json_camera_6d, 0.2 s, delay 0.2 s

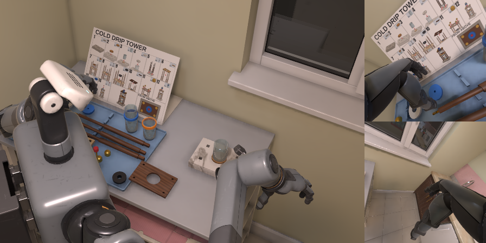R 250 194 1262, -3 69 72, 92 -27 30, 96, tips 17 -13 122, 29 106 123, 6 107 125, -18 107 121. L -398 -104 2067, -3 69 72, -42 65 -64, 72, tips 17 -2 124, 28 -90 125, 6 -91 125, -13 -40 67. Base. Camera 2315, 3 -69 -72
{"right": {"position": [0.250, 0.194, 1.262], "rotation": [-0.401, -0.671, 0.623, 0.915, -0.270, 0.299], "gripper": 0.096, "thumb": [0.017, -0.013, 0.122], "index": [0.029, 0.106, 0.123], "middle": [0.006, 0.107, 0.125], "ring": [-0.018, 0.107, 0.121]}, "left": {"position": [-0.398, -0.104, 2.067], "rotation": [0.907, 0.318, -0.275, -0.419, 0.645, -0.639], "gripper": 0.072, "thumb": [0.017, -0.002, 0.124], "index": [0.028, -0.090, 0.125], "middle": [0.006, -0.091, 0.125], "ring": [-0.013, -0.040, 0.067]}, "base": [0.000, 0.000, 0.000]}

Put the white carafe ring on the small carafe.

{"right": {"position": [0.251, 0.194, 1.262], "rotation": [-0.401, -0.671, 0.624, 0.915, -0.269, 0.300], "gripper": 0.096, "thumb": [0.017, -0.013, 0.122], "index": [0.029, 0.106, 0.124], "middle": [0.006, 0.107, 0.125], "ring": [-0.018, 0.107, 0.121]}, "left": {"position": [-0.475, -0.101, 2.122], "rotation": [0.950, 0.239, -0.200, -0.311, 0.682, -0.662], "gripper": 0.072, "thumb": [0.017, -0.002, 0.123], "index": [0.028, -0.091, 0.125], "middle": [0.006, -0.091, 0.125], "ring": [-0.013, -0.040, 0.067]}, "base": [0.000, 0.000, 0.000]}
